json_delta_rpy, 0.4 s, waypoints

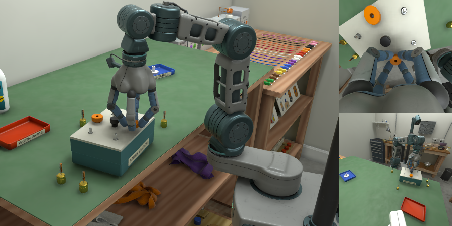R 458 179 1170, 1 0 -100, -97 -23 -1, 22, tips 0 -20 157, 20 0 157, 0 21 157, -21 0 157. Base. Camera 151 1064 1653, 21 -87 -44, -97 -25 5

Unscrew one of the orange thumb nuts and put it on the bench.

{"arm": {"position": {"x": 2.4, "y": -12.1, "z": 31.5}, "rotation": {"roll": -0.2, "pitch": 0.6, "yaw": -16.9}, "grip": 0.05, "thumb": {"thumb_x": 0.0, "thumb_y": 9.2, "thumb_z": -4.1}, "index": {"index_x": -14.0, "index_y": 0.0, "index_z": -7.0}, "middle": {"middle_x": 1.0, "middle_y": -15.4, "middle_z": -7.5}, "ring": {"ring_x": 14.0, "ring_y": 0.0, "ring_z": -7.0}}}
